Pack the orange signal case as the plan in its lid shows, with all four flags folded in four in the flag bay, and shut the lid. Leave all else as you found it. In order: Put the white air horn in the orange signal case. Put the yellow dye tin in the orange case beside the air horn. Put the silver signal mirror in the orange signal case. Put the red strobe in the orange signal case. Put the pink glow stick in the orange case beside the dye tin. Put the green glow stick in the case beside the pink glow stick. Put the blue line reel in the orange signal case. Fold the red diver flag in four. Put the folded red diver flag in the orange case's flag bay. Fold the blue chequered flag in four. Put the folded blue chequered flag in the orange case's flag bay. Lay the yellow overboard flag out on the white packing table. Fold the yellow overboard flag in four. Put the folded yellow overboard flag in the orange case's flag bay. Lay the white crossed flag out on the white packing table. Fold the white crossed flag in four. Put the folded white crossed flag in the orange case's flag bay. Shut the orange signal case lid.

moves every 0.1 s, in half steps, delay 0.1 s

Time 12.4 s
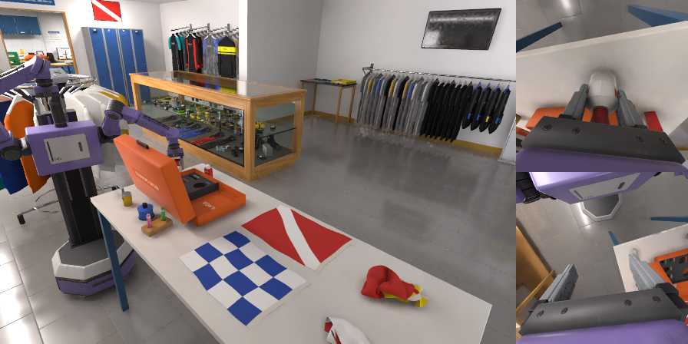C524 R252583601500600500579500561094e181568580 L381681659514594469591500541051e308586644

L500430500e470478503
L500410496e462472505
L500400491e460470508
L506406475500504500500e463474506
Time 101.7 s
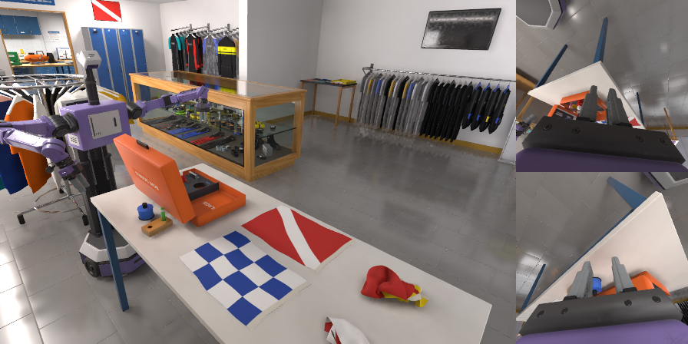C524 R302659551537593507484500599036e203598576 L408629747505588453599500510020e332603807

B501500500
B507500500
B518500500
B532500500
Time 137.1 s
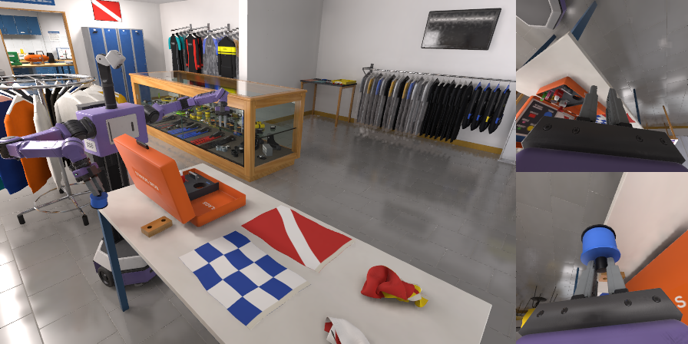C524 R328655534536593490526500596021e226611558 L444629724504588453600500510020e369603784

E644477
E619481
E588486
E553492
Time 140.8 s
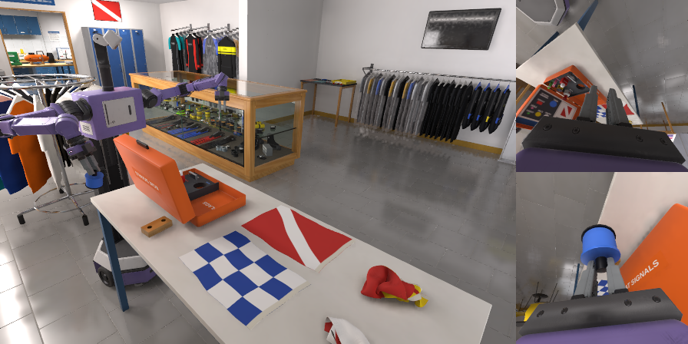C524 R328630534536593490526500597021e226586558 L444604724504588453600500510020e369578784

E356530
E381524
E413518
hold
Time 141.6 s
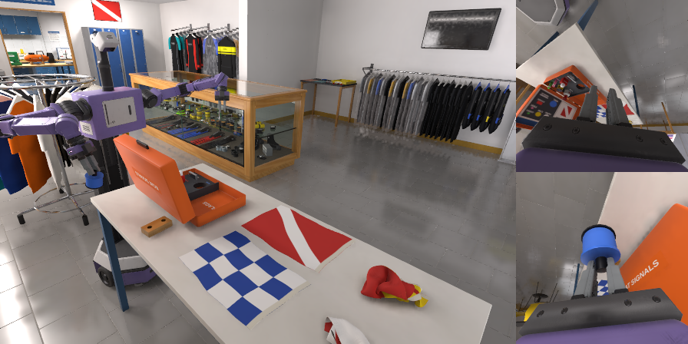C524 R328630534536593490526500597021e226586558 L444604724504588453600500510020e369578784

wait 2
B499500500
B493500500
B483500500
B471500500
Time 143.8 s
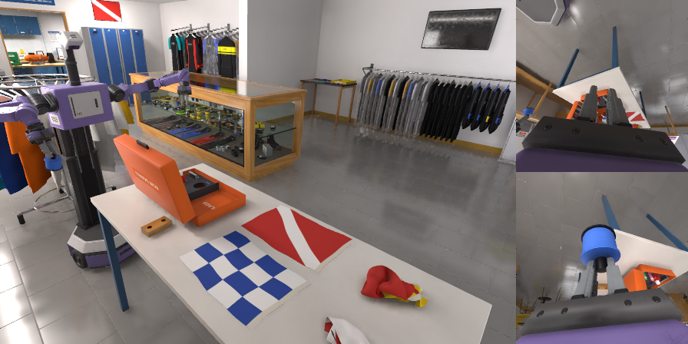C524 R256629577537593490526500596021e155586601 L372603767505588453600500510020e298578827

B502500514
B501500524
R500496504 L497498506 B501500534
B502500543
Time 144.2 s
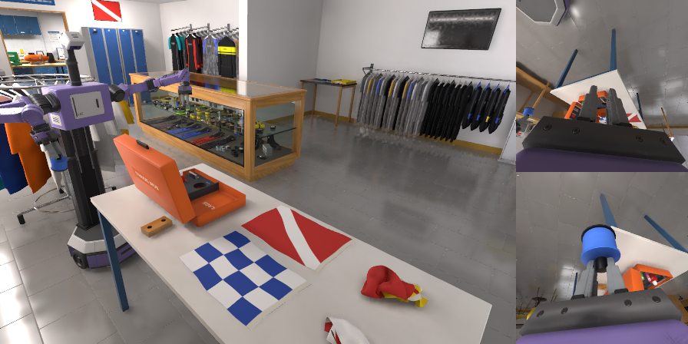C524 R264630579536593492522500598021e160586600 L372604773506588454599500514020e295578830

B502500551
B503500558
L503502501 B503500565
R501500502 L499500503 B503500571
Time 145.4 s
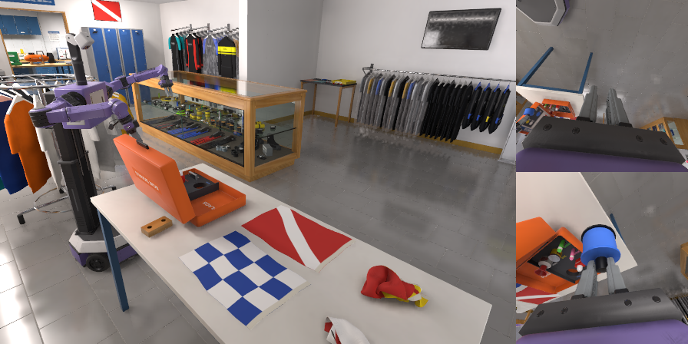C524 R343630639535593514462500593021e243586595 L318604861532588465573500568020e226578862

B504500584
B504500581
B504500576
B503500570
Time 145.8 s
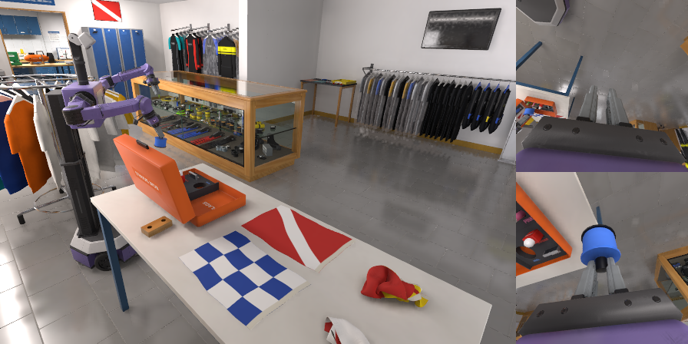C524 R361630673530593522442500581021e275586607 L286604883539588474555500583020e195578863

R498498499 B503500564
L501498498 B503500557
R499498497 B503500549
B502500540
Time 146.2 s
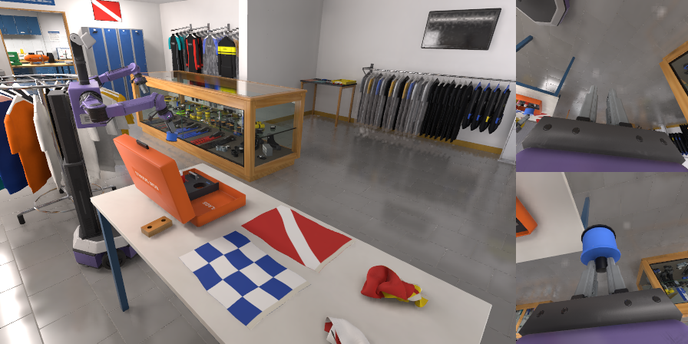C524 R369630700526593527429500570021e297586622 L259604894543588481540500592020e172578858

L503500499 B501500531
R499498497 B501500521
R498498496 L501500498 B501500512
R499498494 L504500498
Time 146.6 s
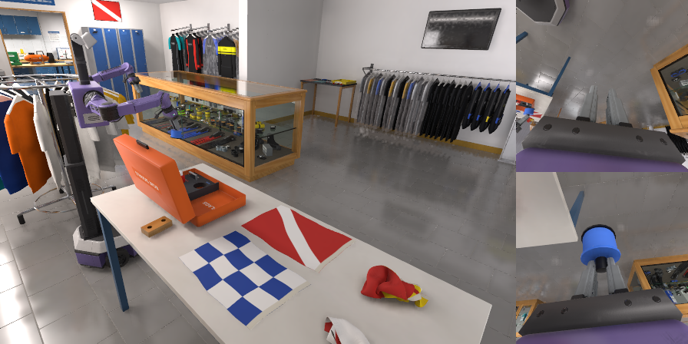C524 R371630713524593529423500564021e307586630 L246604898545588484532500595020e160578854

B505500500
B512500499
L502500501 B520500500
B527500501
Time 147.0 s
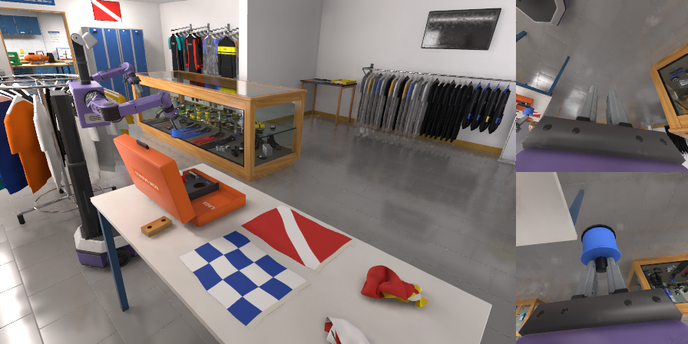C524 R373629714524593529423500564021e309586632 L248603899545588485532500595020e162578855

B534500501
B541500501
B547500501
B552500501
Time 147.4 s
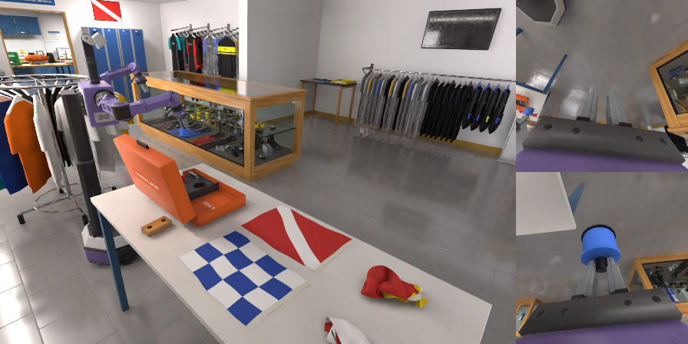C524 R385629722524593529423500564021e319586639 L260604907545588485532500595020e172578862

B557500501
B562500500
B567500500
B571500500
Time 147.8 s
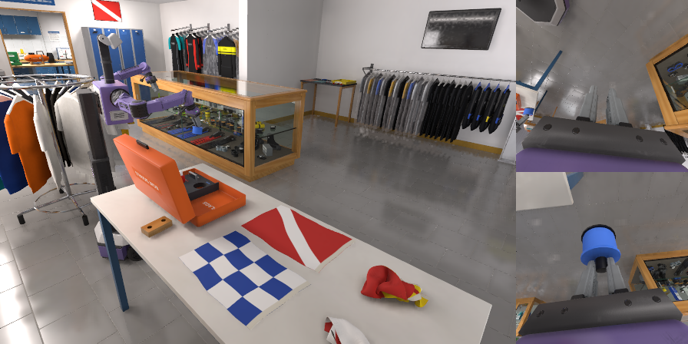C524 R404629736524593529423500564021e338586652 L279604920545588485532500595020e191578875

B574500500
B576500500
B577500500
B579500500
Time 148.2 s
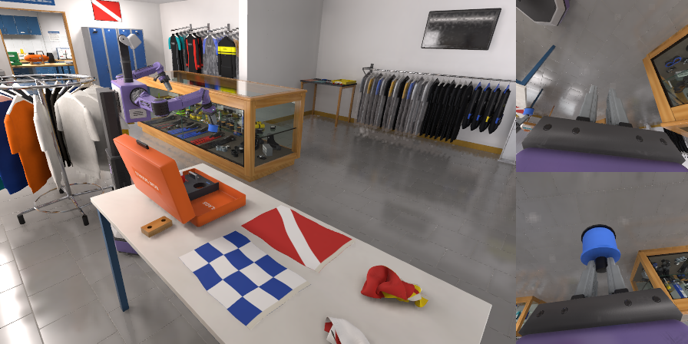C524 R429630753524593529423500564021e362586668 L304604937545588485532500595020e215578891

B579500500
B579500500
B577500500
B576500500
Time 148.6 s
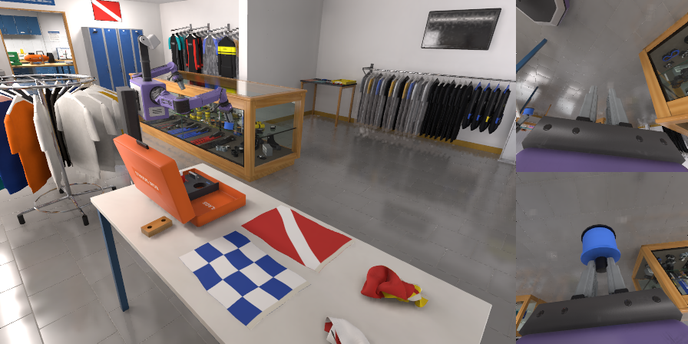C524 R456630771524593529423500564021e388586686 L331604955544588485532500595020e241578909

B574500500
B571500500
B567500500
B563500500
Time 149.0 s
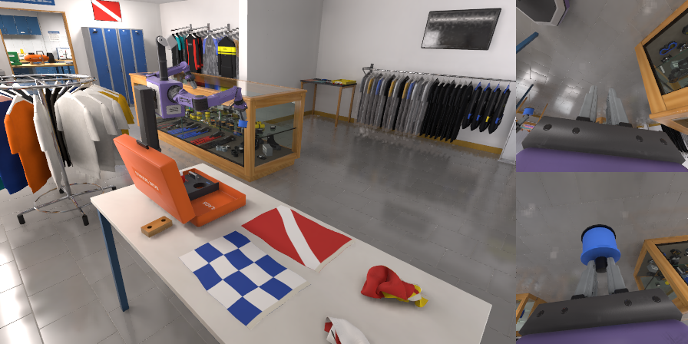C524 R480630787524593529423500564021e413586703 L355604972544588485532500595020e266578926

B558500500
B553500500
B547500500
B541500500
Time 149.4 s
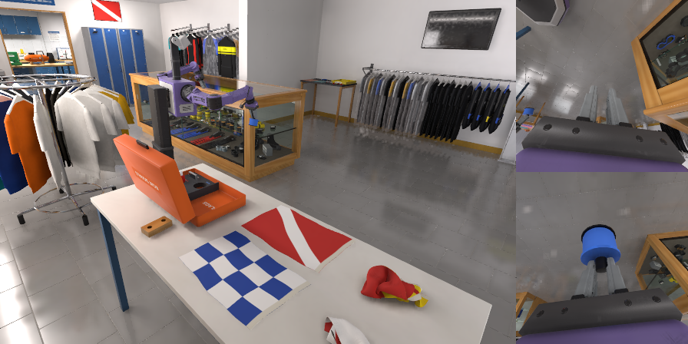C524 R499630800524593529423500564021e433586716 L374604985544588485532500595020e286578939

B534500500
B527500500
B520500500
B513500500
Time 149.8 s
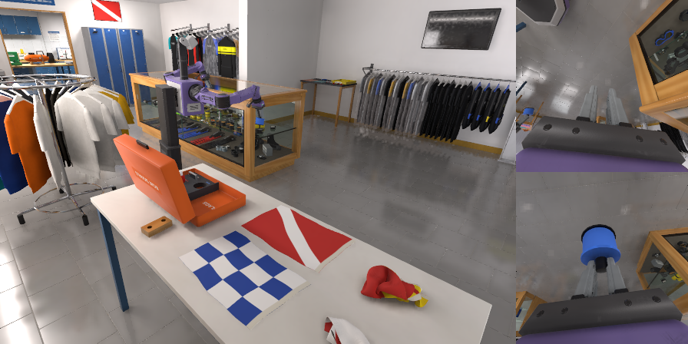C524 R510630808524593529423500564021e445586725 L385604992544588485532500595020e298578948

B506500500
B504500496
B507500490
B513500481
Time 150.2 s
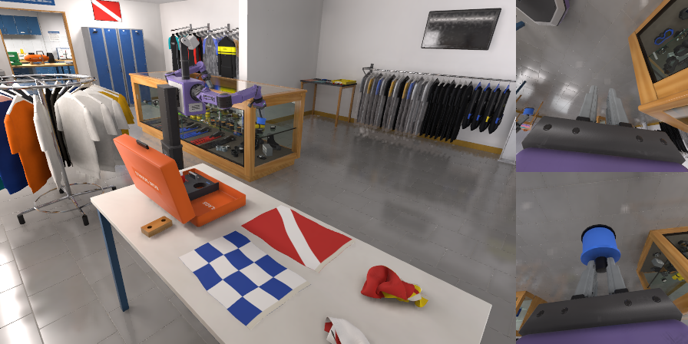C524 R512629809524593529423500564021e448586727 L387604994545588485532500595020e301578950

B519500473
R506504502 L511502502 B525500465
B531499458
B537499451
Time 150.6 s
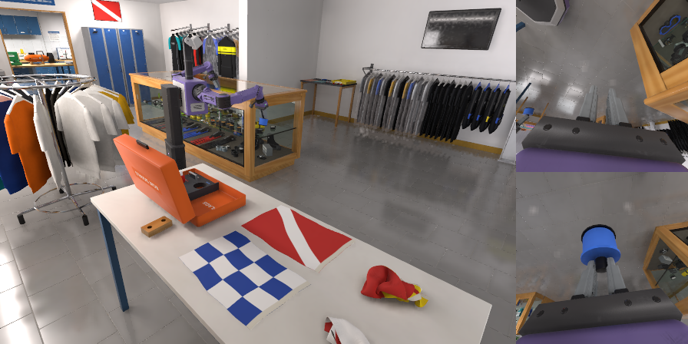C524 R517629801526593527428500570021e447586724 L407604995543588481540500592020e315578957

R499500497 B541498444
B546498439
R504502497500502500500 L504502500 B550497432
B554497428
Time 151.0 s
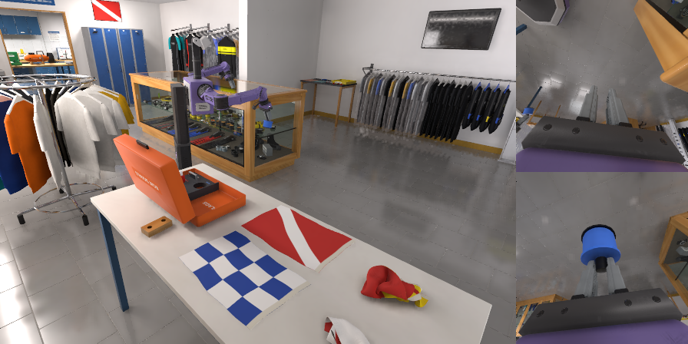C524 R526629783530593522440500580021e444587719 L449604992540588474554500584020e349577969

R503502497 B557496422
L503500497 B560496419
B563495416
B565495414
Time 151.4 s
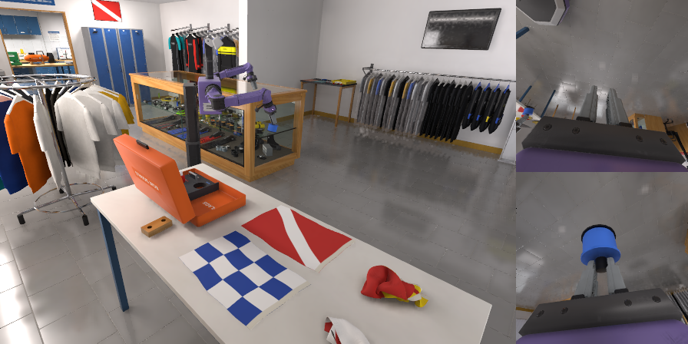C524 R534630757535593515460500592021e440587713 L504604979533588466571500571020e400577977

R500500498 B567494411
B567494410
L500498496 B567494410
B567494412
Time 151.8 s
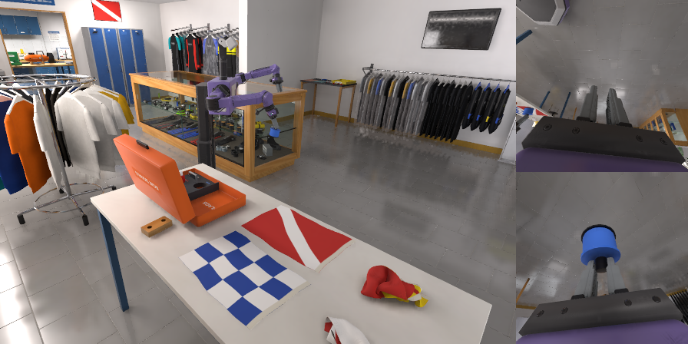C524 R535630726537593506484500599021e433587707 L562604948523588459586501550020e461577973

B567494413
B565494414
B563495417
B561495420
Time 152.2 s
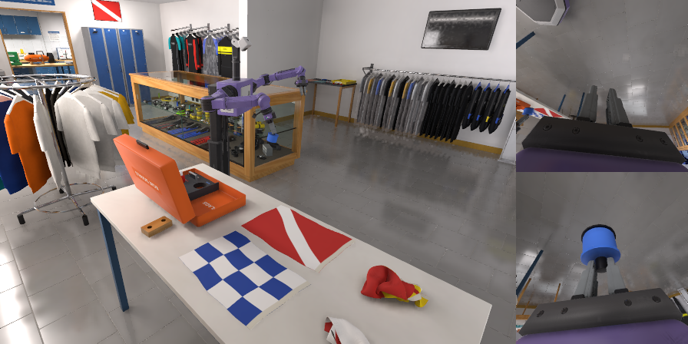C524 R529630696537593496509500600021e425587703 L610604904512588455596501527020e518577953

B558495424
L496498502 B554496427
B550496434
B547497440
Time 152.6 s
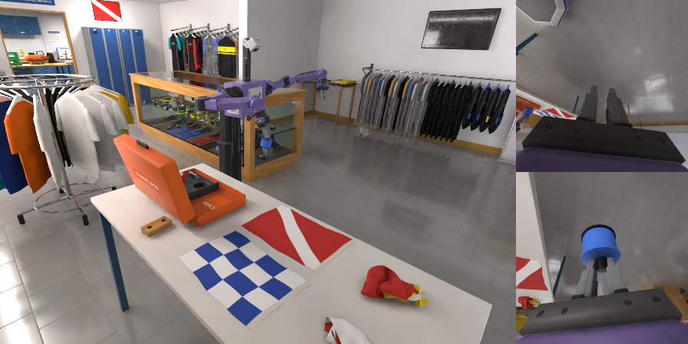C524 R518630672536593489530500595021e418587701 L642604858503588453600501506020e563577925

B542497445
R500498503 B537498452
L498498504 B531498458
B526498467
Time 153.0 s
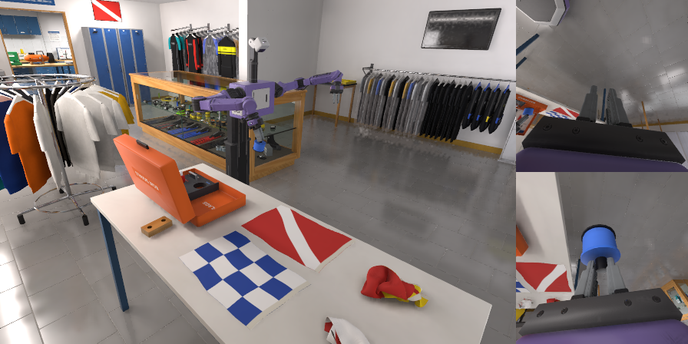C524 R507630657534593483545500590021e412587700 L658604821495588453600501491020e592577898

B520499474
R500496503 L497498506 B514499483
L498498507 B508499490
R501496504 B504499495
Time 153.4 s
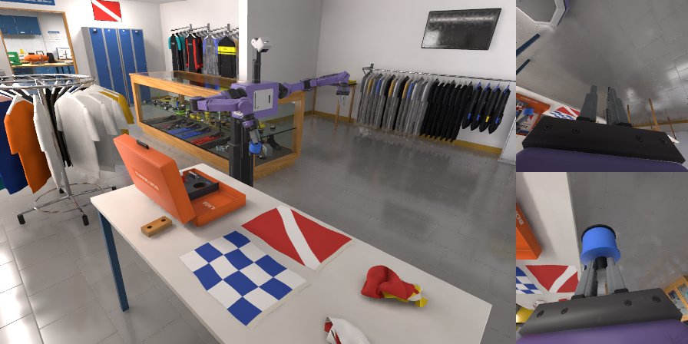C524 R502630650532593481550500586021e410587700 L663604805492588454599500484020e605577883

B505499497
B510499498
R501500499500498500500 B517499498
B523499501
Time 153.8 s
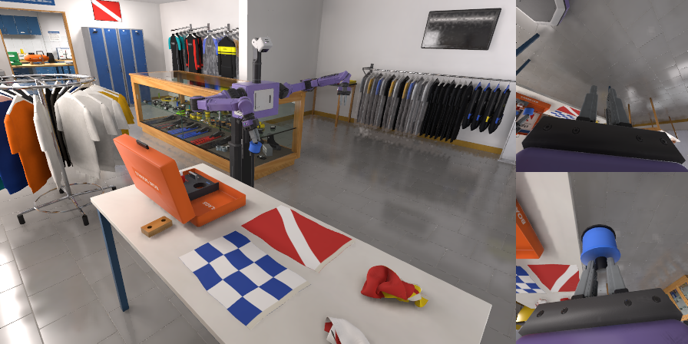C524 R502629649532593480551500586021e411586699 L664603802492588453599500483020e607578880

B530499504
B536499506
B542500508
B547500508
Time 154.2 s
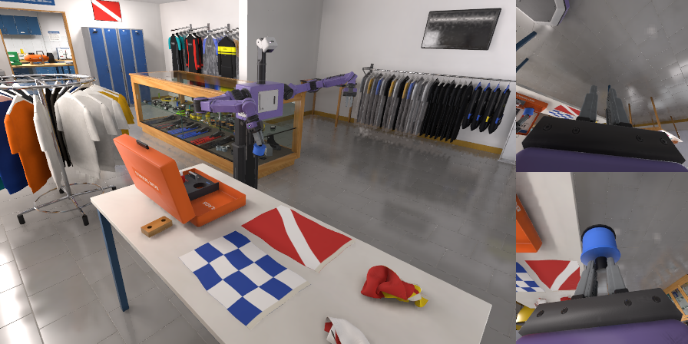C524 R509630639532593480552500586021e417586692 L673604790491588454598500482020e616578871

B552500508
B557501506
B562501507
B566501506
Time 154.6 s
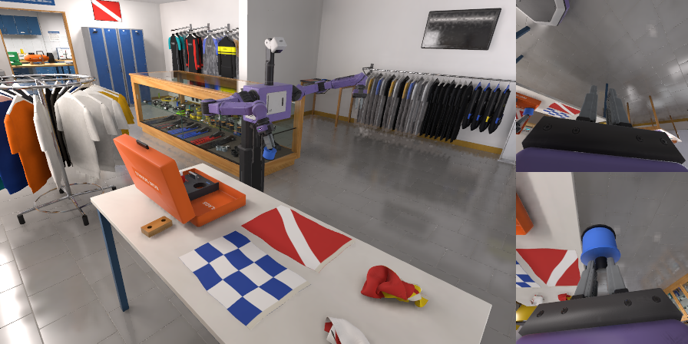C524 R524630624532593481551500586021e431586677 L688604775492588454598500483020e629578856

B569501504
B572502504
B575502503
B577502501
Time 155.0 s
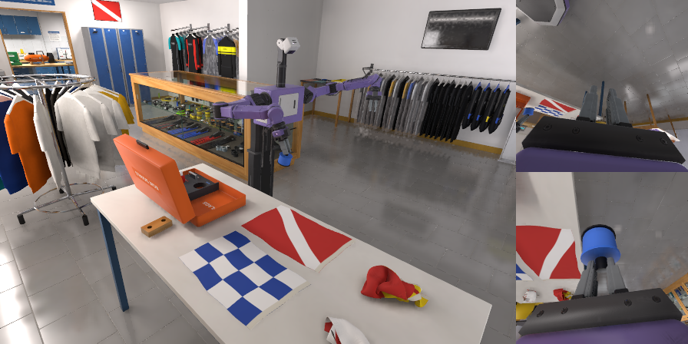C524 R545630603533593481551500586021e450586656 L707604756492588454599500483020e648578837

B578501499
B579501498
B580501498
B580501498
